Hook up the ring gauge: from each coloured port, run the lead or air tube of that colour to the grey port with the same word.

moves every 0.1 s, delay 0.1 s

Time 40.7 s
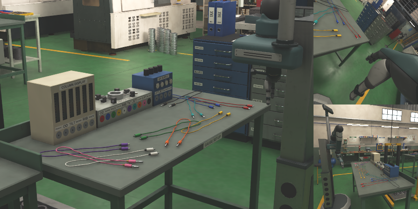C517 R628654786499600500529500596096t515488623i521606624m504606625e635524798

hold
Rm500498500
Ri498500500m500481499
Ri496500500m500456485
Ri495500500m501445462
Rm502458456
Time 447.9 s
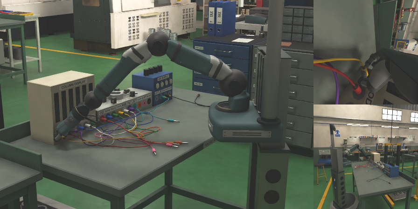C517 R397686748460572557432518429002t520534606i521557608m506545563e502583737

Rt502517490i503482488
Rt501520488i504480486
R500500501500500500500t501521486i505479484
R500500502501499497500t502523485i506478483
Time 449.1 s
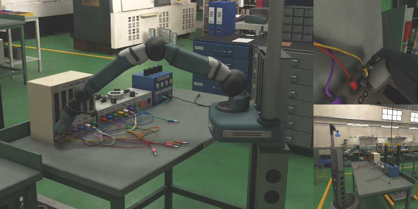C517 R396686749470574560448540425002t521534606i518557608m506545563e499588737

R494500508500501500500
R495500508
hold
Rt499522486i505479485
R496500506t499511494i502489494
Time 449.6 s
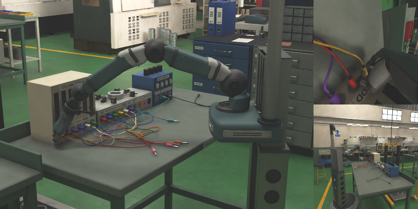C517 R395686750471574560450542424002t522534606i518557607m506545563e499590738

R499500503500500500500t500499500i500499500
R500500500t500497500i500502500
R501500499t500495500i500504500
Rt498491502i499509500m500499503
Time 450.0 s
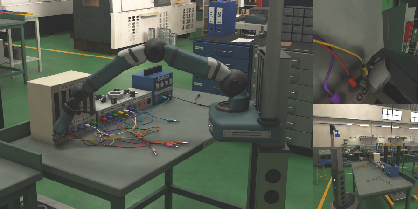C517 R395686750471574560450542424005t522532606i518559607m506545563e499589738

R501500498500500500500t497495501i499509500m500498507
R500500498t496498500i499505500m500498507
R500500498m500499507
Ri500499500m500500505
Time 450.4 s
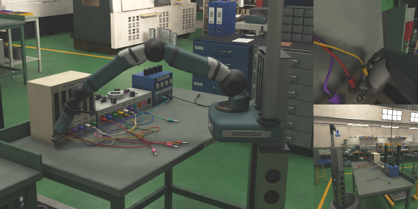C517 R395686750471574560450541424014t519526607i517567607m506543569e499589737

R501500500t499501500
R501498499t499500500i500501500m500501502
R505491493499500500500i500501500
R511483486
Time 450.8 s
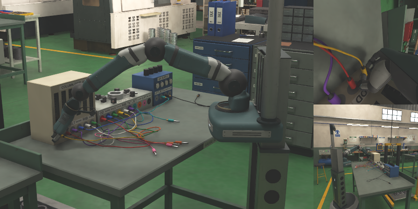C517 R396685749471575560450541424013t518527606i517567607m506543574e499589737

R518475481498500500500
R525472483499500499500
R529475501500500495500
R530483521502500491500
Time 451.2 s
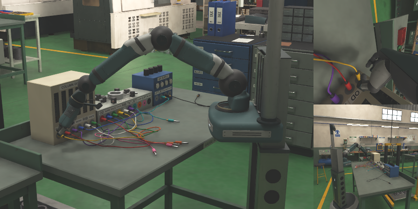C517 R405675742471576558451540423014t517527606i517568607m506544574e505577734

R527493537503500488500
R525500546503500487500
R525502549503499486500
R527502548502499486500
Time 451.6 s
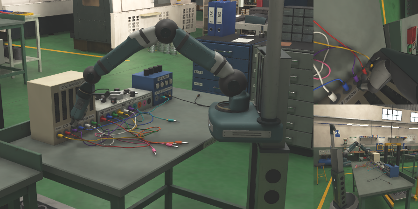C517 R417672758484577561459551425014t517527606i517568607m506544574e510571739

R529502547501499486500
R530502546500499486500
R532502545499499486500
R534502543498499486500
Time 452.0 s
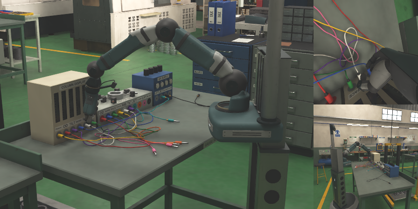C517 R430673777498578562472559425014t517527606i517568607m506544574e511571748

R535502541497499486500
R536502540496499487500
R539503538495499487500
R541503536494499487500
